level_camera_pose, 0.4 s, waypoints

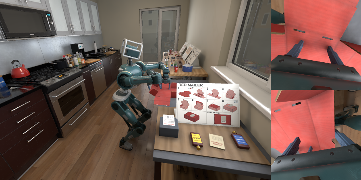R 191 601 1316, 28 96 3, -93 26 26, 110. L 320 634 1387, 0 100 0, 97 0 -23, 79. Base. Camera 648, -2 42 91, 100 6 0
R548650579528596503407526526110 L580658597500600500597500477079 B500500500

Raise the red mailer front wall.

R557645577518598506405516526110 L580662597500600501597501477080
